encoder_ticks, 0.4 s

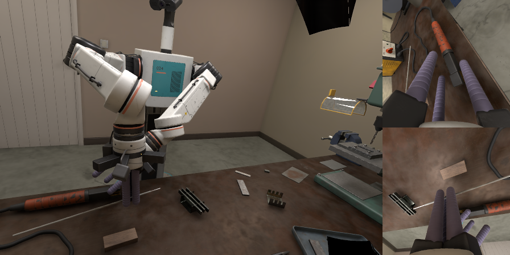R joints 102 33 65 50 83 90 -38, 814 -347 90, 13 3 -99, 43 -90 3, 8. L joints 99 -23 43 42 21 -35 80, 679 -388 55, 10 -78 -62, -83 27 -48, 55. Torso joints 716. Camera 1195 -441 432, -81 48 -35, 46 88 14
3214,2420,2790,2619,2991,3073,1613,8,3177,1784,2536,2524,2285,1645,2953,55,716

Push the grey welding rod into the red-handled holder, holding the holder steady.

3219,2481,2801,2718,2974,2981,1506,0,3118,1783,2585,2480,2178,1645,2987,55,714
